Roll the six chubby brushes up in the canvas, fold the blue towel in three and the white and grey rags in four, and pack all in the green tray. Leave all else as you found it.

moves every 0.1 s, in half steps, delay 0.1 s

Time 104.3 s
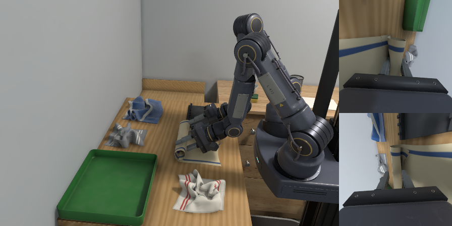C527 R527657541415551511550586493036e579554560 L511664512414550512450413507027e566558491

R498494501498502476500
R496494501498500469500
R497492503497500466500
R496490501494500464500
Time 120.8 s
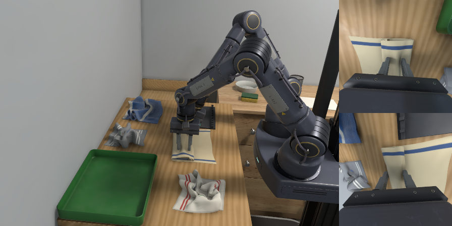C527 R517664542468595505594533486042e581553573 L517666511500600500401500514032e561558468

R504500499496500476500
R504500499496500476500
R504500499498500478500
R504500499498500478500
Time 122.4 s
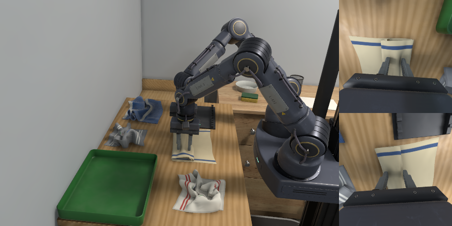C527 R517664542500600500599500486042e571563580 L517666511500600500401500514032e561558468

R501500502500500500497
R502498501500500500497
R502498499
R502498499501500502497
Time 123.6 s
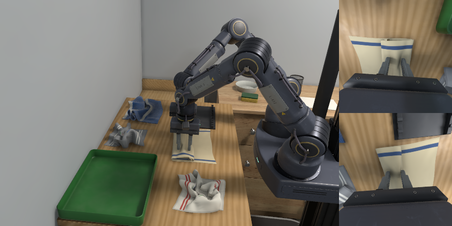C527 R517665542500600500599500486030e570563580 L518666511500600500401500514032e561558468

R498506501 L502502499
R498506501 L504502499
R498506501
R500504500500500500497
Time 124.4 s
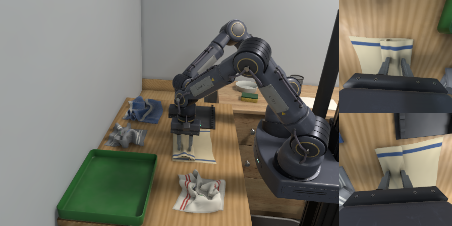C527 R516667542501600500599499486030e569564580 L518667511500600500401500514032e561558468

hold
hold
hold
R502500499501500502497 L502500499500500500497
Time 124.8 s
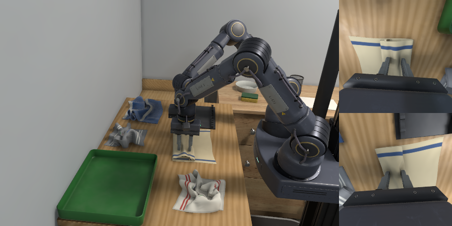C527 R516667542501600500599499486032e569564580 L518667511500600500401500514032e561558468

L502500499500500500508
hold
R502500501498500501508 L502500499500500500497
hold
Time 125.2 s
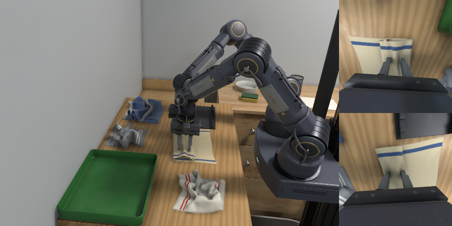C527 R516667542500600500599500486032e569564580 L518667511500600500401500514030e561558468

R502500499500500500500
L502500499500502500508
L502500499500502500497
R500500500500500500508 L502500499500500500500
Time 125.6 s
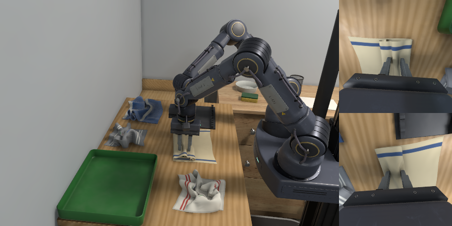C527 R516667542500600500599500486030e569564580 L518667511500600500401500515026e561558468

hold
L502500499500500500497
hold
L502500501500500500497
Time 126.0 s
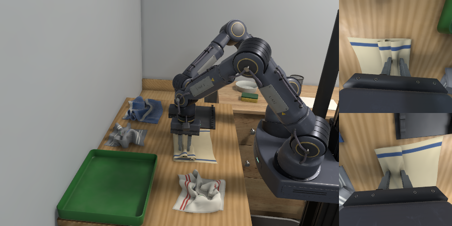C527 R516667542500600500599500486031e569564580 L518667511500600500401500514022e561558468

hold
R500500500500502500508 L504500499500500500497
hold
L502502499
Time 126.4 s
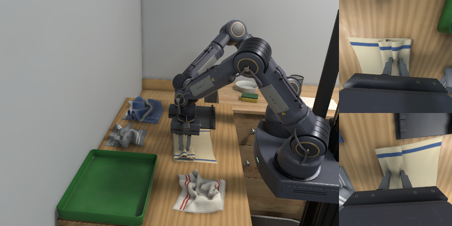C527 R516667542501600500599499486029e569565580 L518667511500600500401500514018e561558468

R502500501501500502500
hold
R500500500501500502508
hold
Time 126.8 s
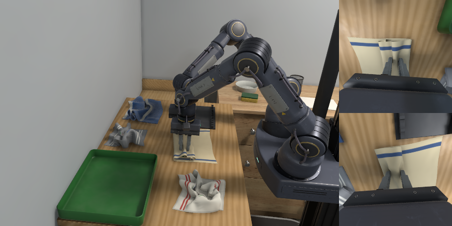C527 R516667542500600500599500486029e569564580 L518667511500600500401500514018e561558468

hold
L502500499
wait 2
R500498500 L502498499
hold
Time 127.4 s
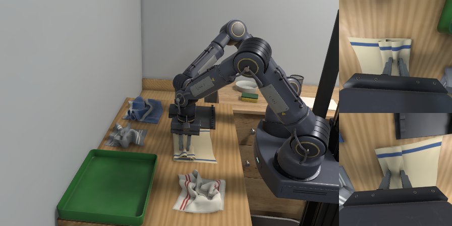C527 R516667542500600500599500486028e569564580 L518667511500600500401500514018e561558468

R500496500 L502496499
hold
R502494499 L504494499
R502494501 L504494499
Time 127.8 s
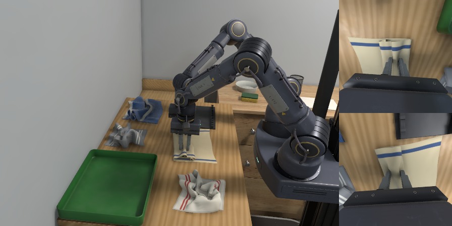C527 R516666542500600500599500486028e569564580 L518666511500600500401500514018e561558468

hold
R501496502 L502496499
R500496500500500500497
L502494501
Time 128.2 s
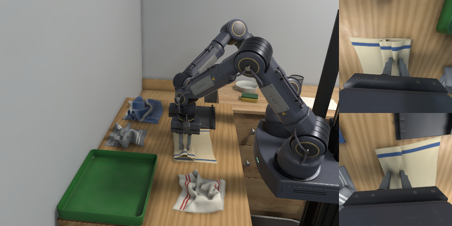C527 R516665542500600500599500486027e570564580 L518665511500600500401500514018e561557468

R502496499
R502496499500500500497
L502498499
R502498499500500500497
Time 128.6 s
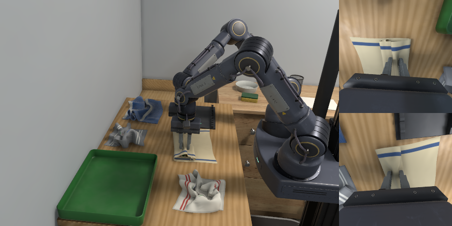C527 R516665542500600500599500486021e570563580 L518665511500600500401500514018e562557468

hold
R502498499500500500497
hold
hold
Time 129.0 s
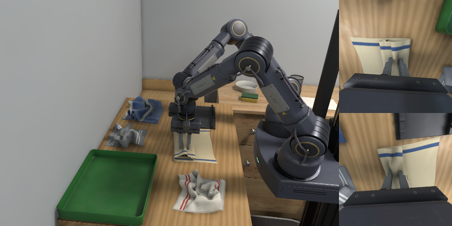C527 R516665542500600500599500486018e570563580 L518665511500600500401500514018e562557468

hold
hold
R500498500500502500497 L502498501499502498497
R500496500 L500496500
R498492501 L498492501500500500500
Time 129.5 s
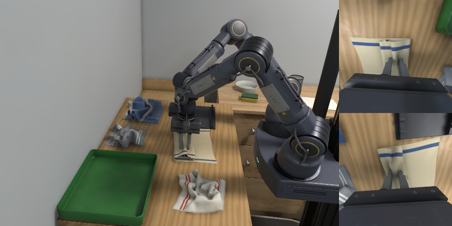C527 R516665542501600500599499486018e570564580 L518665511500600500401500514018e561557468

R498488499499500502497 L498488501500500500497
R494486500 L496486501
R492486500 L492486502500502500497
R490488501500502500497 L486490504
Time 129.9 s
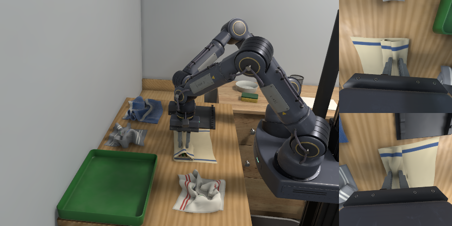C527 R515663543500600500599500486018e570563581 L517663511500600500401500513018e562557467

R488492501 L486492502
R488496501500502500497 L484496502500502500497
R486496502 L484498502
R486496502501500502497 L485498504500500500497
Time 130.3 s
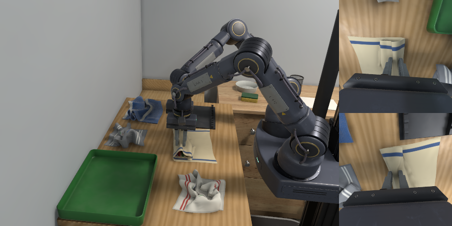C527 R513662543501600500599499486017e570564580 L513661512500600500401500514017e561558468

R488496501 L485496504
R487496499501500502497 L484498502500502500497
R487498499 L486498502
R485498500498502501497 L484498502500502500497
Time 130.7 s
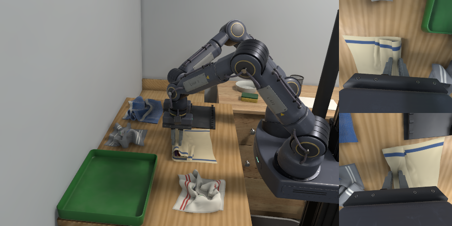C527 R510661543500600500599500486016e569565580 L510661512500600500401500514017e559559469

R486498502 L485498504
R488498501 L485498504
R488496501501500502497 L484498502500500500497
R488496501 L484498502
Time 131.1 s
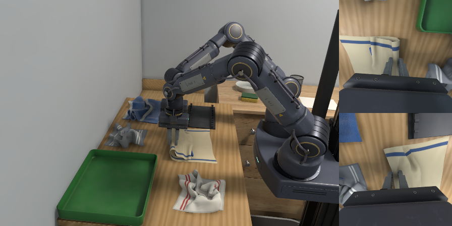C527 R507661544500600500599500486016e567567580 L506661513500600500401500514016e557561470

R488498501500502500497 L486498502502502499497
R486498502 L485496504
R488498501 L485498504
R488496501501500502497 L486498504500500500497
